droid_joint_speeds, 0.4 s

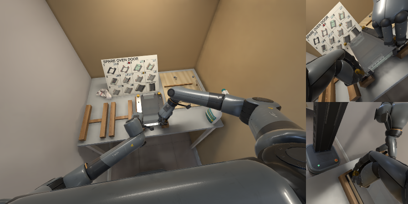R joints 41 47 -67 86 100 -63 -89, 455 -141 49, 0 -1 -100, -50 86 -1, 13, tips 16 32 123, 25 62 125, 6 61 124, -13 40 62. L joints 8 23 -59 97 -15 -62 66, 454 25 50, 0 0 -100, -100 9 0, 13, tips 17 -31 123, 25 -61 124, 6 -61 124, -13 -40 60. Torso joints 846. Base. Camera 121 -11 760, 57 -8 -82, -14 -99 0

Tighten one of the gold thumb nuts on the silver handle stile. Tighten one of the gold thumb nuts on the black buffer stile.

[-0.55, 0.39, 0.07, 0.71, -1.20, 1.19, 2.29, 1.00, 0.003, 0.014, -0.007, 0.000, -0.008, -0.003, 0.000, -0.007, -0.005, 0.000, 0.003, -0.008, 0.78, 0.73, -0.56, 0.15, 1.55, 1.04, -1.60, 1.00, 0.000, -0.010, -0.005, 0.000, 0.006, 0.001, 0.000, 0.008, -0.001, 0.000, -0.003, -0.002, 0.003, 0.000, 0.000, 0.000]
